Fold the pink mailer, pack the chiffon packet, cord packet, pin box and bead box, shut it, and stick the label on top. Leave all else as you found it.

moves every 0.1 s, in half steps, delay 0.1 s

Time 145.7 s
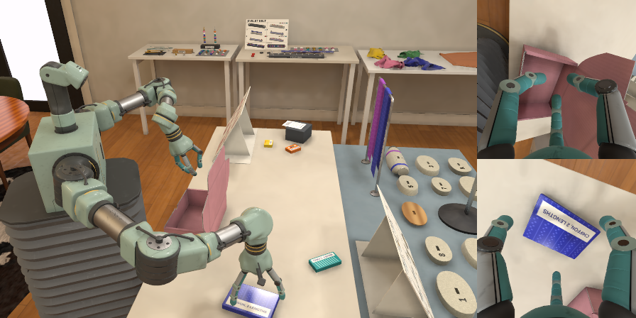C529 R509715450500600500407500537142t500420647i569540646m431540646e453645408 L452686573537593502572470563040t500528646i524486647m476486647e412628640

hold
hold
R500528500t500504500i497498500m503498500
R501558499t500504501i495497502m505497502
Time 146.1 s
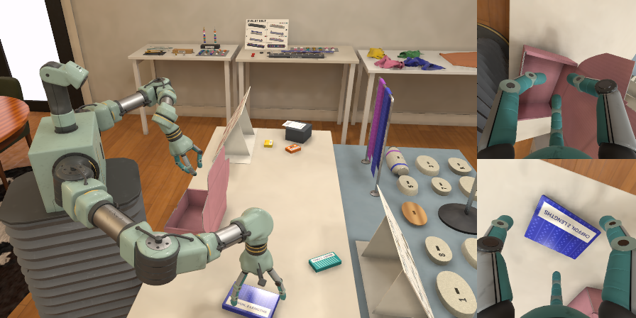C529 R509715450500600500407500537142t500420647i569540646m431540646e453645408 L451686573537593502572470563040t500528646i524486647m476486647e412628640

R500576500t500503500i497498500m503498500
R499566501500502500500t500504500i496498500m504498500
R497546503
R497530500t500503500i497498500m503498500
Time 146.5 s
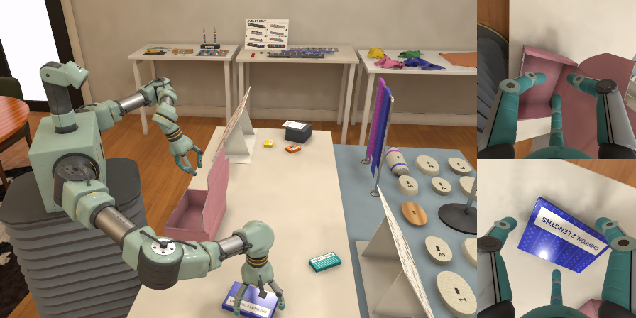C529 R510727450500600500407500537131t500426647i563537647m437537647e453650410 L452686573537593502572470563040t500528646i524486647m476486647e412628640

R497514500t500503500
Rt500499500
Rt500504501i493496501m507496501
Rt500505500i496498500m504498500
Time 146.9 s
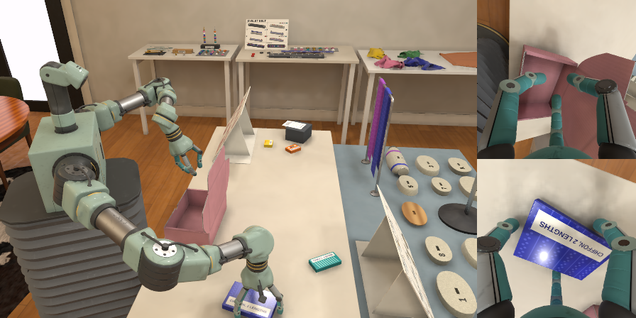C529 R510730450500600500407500538126t500428647i561535647m439535647e454652410 L451686573537593502572470563040t500528646i524486647m476486647e412628640

Rt500511499i491495499m509495499
Rt500509499i492495499m497502499
Rt500507499i503502499
Rt500499501i495498501m508496501
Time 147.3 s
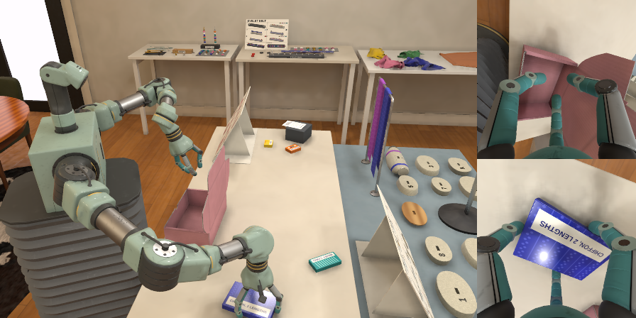C529 R510730450500600500407500538113t500437647i555531646m441534646e454652410 L452686573537593502572470563040t500528646i524486647m476486647e412628640

R497496503t500503501i487493501m517491501
R497494503t500510501i479488500m524486500
R499486501m521489500
R497468500i480492500m521491500
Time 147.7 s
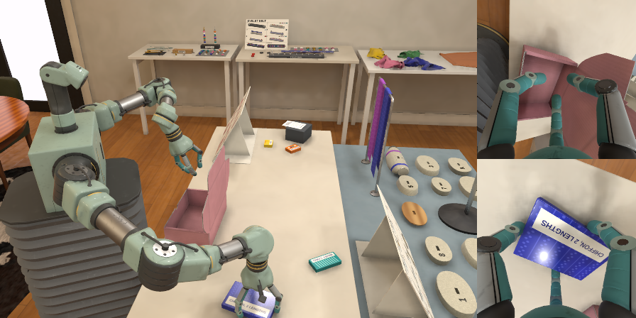C529 R509730450500600500407500538109t500438647i555529647m444530647e454652410 L451686573537593502572470563040t500528646i524486647m476486647e412628640

R497430500
R497402500
R499412501
hold
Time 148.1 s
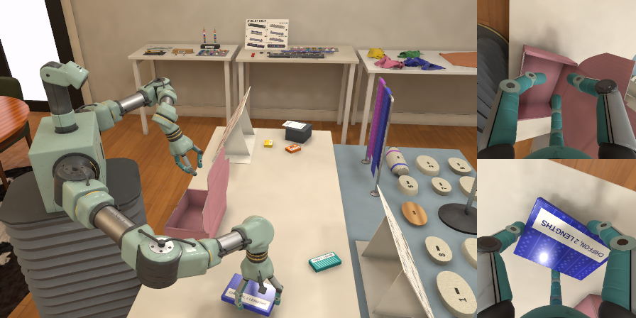C529 R510719450500600500407500538108t500438647i555529647m444530647e453648409 L452686573537593502572470563040t500528646i524486647m476486647e412628640

hold
hold
hold
R496496501 B499500499
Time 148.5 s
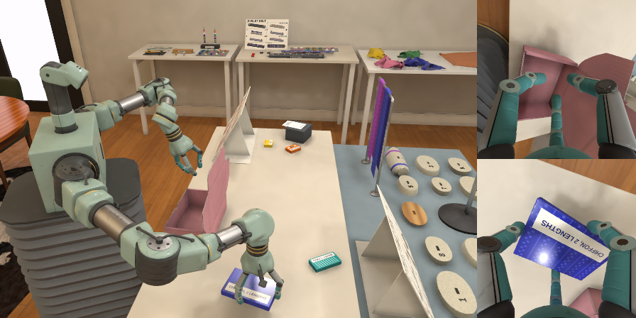C529 R510715450500600500407500538108t500438647i555529647m444530647e453646408 L452686573537593502572470563040t500528646i524486647m476486647e412628640

B493503489
B483509472
B472515453
B465519441
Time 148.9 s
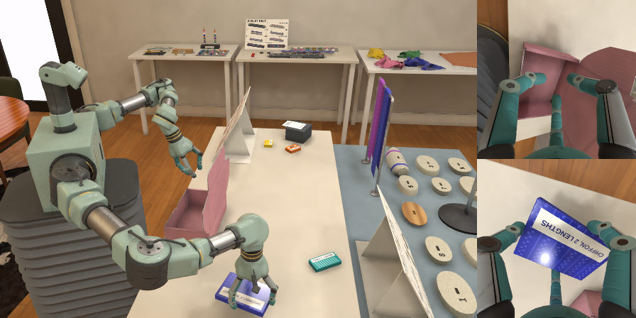C529 R503716444499600500409499542108t500438647i555529647m444530647e447645406 L451687569537593500575471559040t500528646i524486647m476486647e413628639

B463519439
B467517446
Ri479493500 B476512461
B489506481
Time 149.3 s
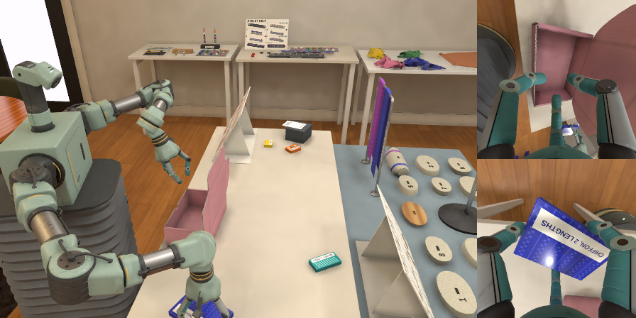C529 R472714425501600500417501556108t500438647i555529647m444530647e412645396 L440685557537593494583469547040t500528646i524486647m476486647e416628632

hold
hold
hold
hold
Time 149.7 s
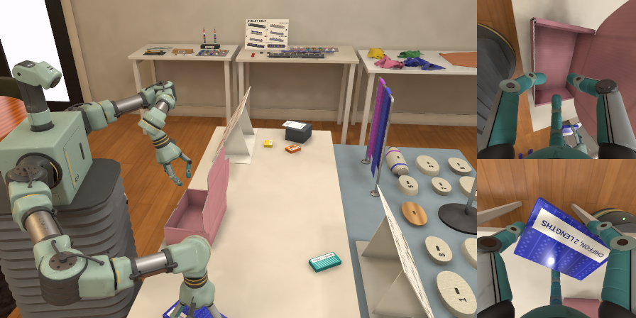C529 R471716423499600500418500557108t500439647i554529647m444530647e406646396 L442687556536593493584471545040t500528646i524486647m476486647e417628630

hold
hold
hold
hold
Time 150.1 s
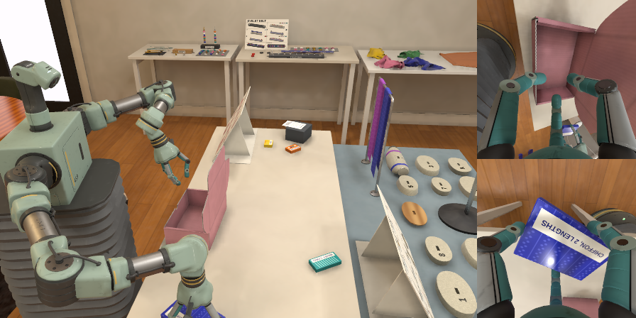C529 R469715423500600500418500557108t500439647i554529647m444530647e405645395 L440686556537593493584470545040t500528646i524486647m476486647e417628630

hold
Rm522492500
hold
hold
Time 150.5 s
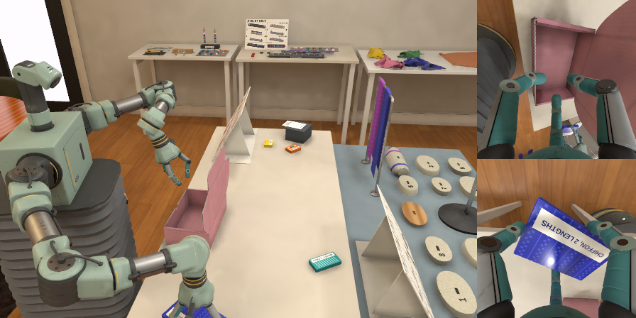C529 R470715423500600500418500557108t500439647i554529647m444530647e406646395 L441686556536593493584470545040t500528646i524486647m476486647e417628630

R467486532500508500500 L495476527
R438476562500516500500 L493454552
R412468591500522500500 L491432576
R408466598500524500500 L488428582
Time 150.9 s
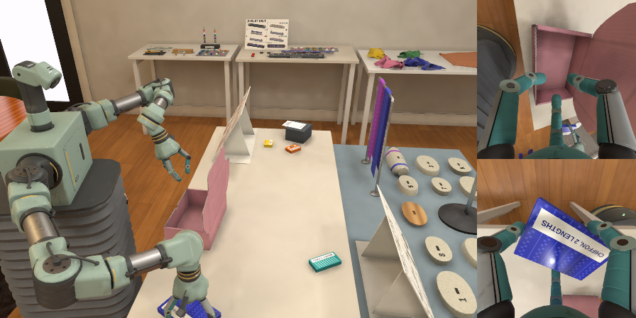C529 R464714429500600500421500562108t500439647i554529647m444530647e404645394 L440682561537593493584470545040t500528646i524486647m476486647e414626633

R410468601500526500500 L488428582
R416470601501528501500 L489434575
R423470605501530501500 L495452551
R428470609501530501500
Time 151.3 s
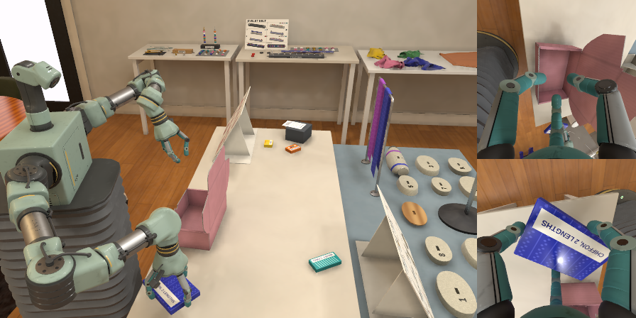C529 R449709446501600500432500573108t500439647i554529647m444530647e402645393 L438670574537593493584470545040t500528646i524486647m476486647e402621645

R434470612500530500500i479494500 L498492507
R440472615500530500500
R446474619500532500500
R453476624501534501500
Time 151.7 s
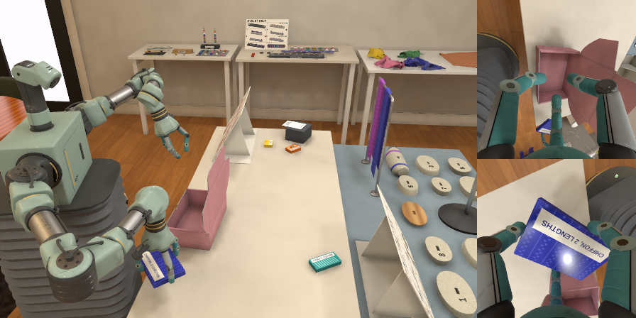C529 R438704465501600500446501584108t500439647i554530647m444530647e410647399 L438669576537593493584470545040t500528646i524486647m476486647e399619648

R463478629501536501500
R473480630501536501500
R484484631501538501500
R495488631500538500500
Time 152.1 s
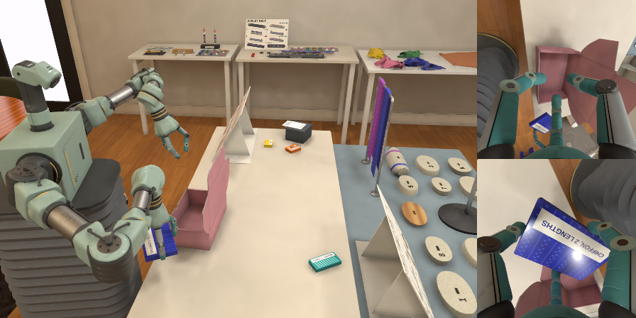C529 R432701486500600500464500593108t500439647i554530647m444530647e425650415 L438669576537593493584470545040t500528646i524486647m476486647e399619648

R510492629500536500500
R522494628500534500500
R538496625501532499500
R550498620501530499500
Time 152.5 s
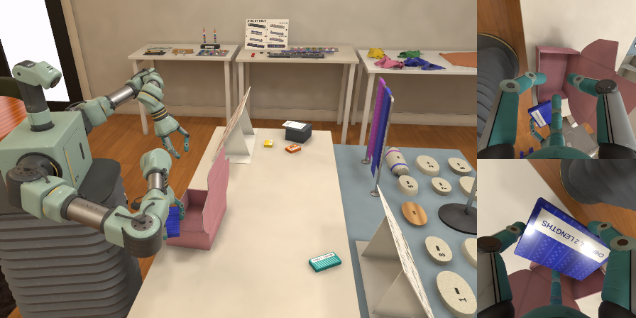C529 R434700509500600499485501599108t500439647i554530647m444531647e437653438 L438669576537593493584470545040t500528646i524486647m476486647e399619648

R561498615501526499500
R567498609501526499500m522493500
R571500608501526499500
R572504602501528499500
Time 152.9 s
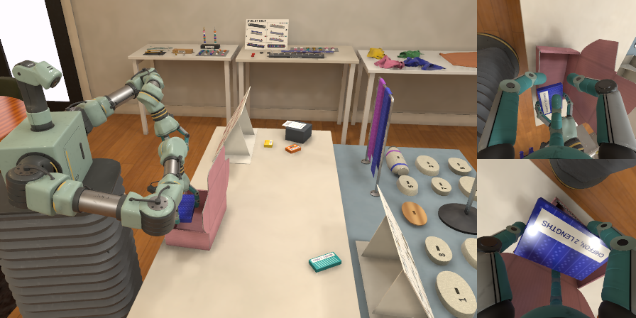C529 R445700529500600499501501600108t500439647i554530647m445531647e442654458 L438669577537593493584470545040t500528646i524486647m476486647e399619648

R557520580501528499500
R540538553501526499500
R519568524501518499500
R508588506
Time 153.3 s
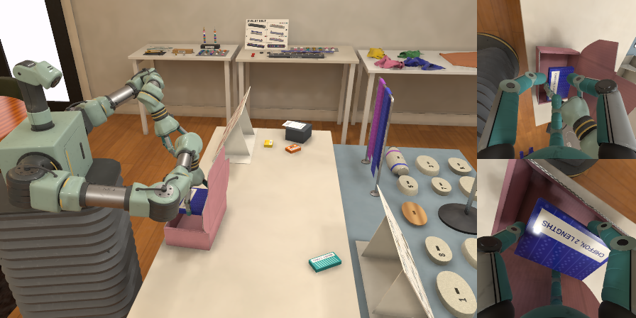C529 R454705543499600499518501598108t500439647i555530647m445531647e442654474 L438669577537593493584470545040t500528646i524486647m476486647e399619648

R500604497
R497602497
R497586497
R497562500t500507500i484495500m517494500
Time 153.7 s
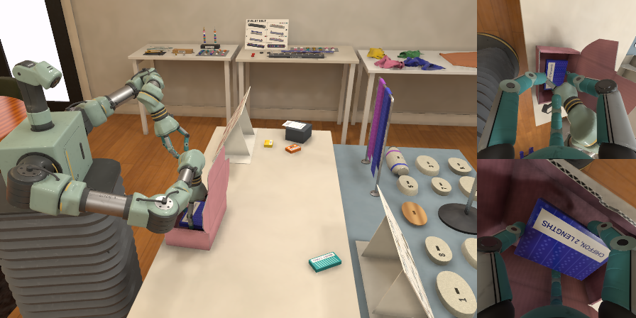C529 R455722543499600499520501598108t500439647i555530647m445531647e439665475 L438669576537593493584470545040t500528646i524486647m476486647e399619648

R499532499t500502500i494498500m506498500
Rt500499500i501500500m499500500
Rt500498500i502501500m498501500
Rt500497500i502502500m498501500
